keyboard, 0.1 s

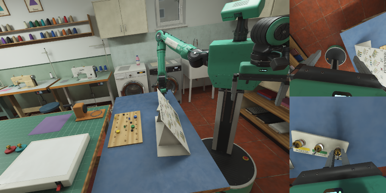R 106 641 1217, 0 100 0, -8 0 100, 21. L 341 258 417, 0 100 0, -86 0 50, 110. Base. Camera 1511, -5 44 90, 99 12 0

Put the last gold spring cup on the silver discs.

R> z10
